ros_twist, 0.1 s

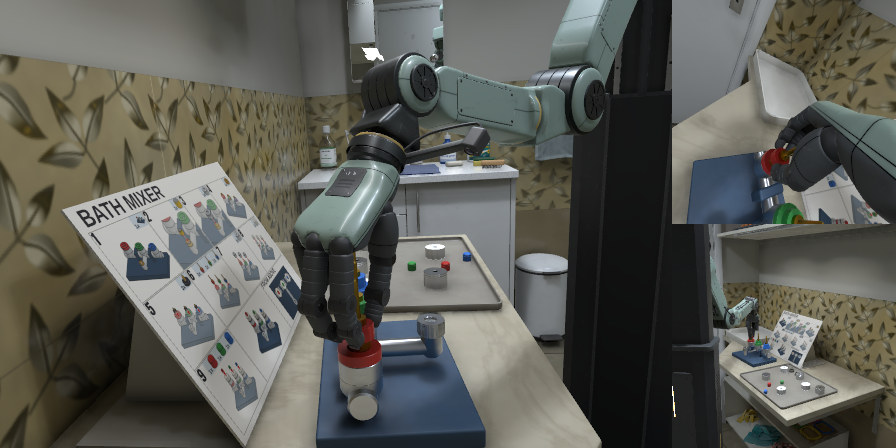R 749 -136 127, 0 0 -100, 100 -3 0, 24, tips 20 34 148, 31 77 150, 8 77 149, -14 52 68. Base. Camera 1104 140 337, -75 -62 -23, -63 78 -7

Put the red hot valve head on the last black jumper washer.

twist: {linear: {x: 0.002, y: -0.003, z: -0.006}, angular: {x: 0.00, y: -0.01, z: -1.05}}
gripper: {position: 0.009}
thumb: {thumb_x: -0.001, thumb_y: 0.023, thumb_z: -0.003}
index: {index_x: -0.008, index_y: -0.012, index_z: -0.002}
middle: {middle_x: 0.002, middle_y: -0.011, middle_z: 0.001}
ring: {ring_x: 0.000, ring_y: 0.000, ring_z: 0.000}
cmd_vel: {linear: {x: 0.000, y: 0.000}, angular: {z: 0.00}}
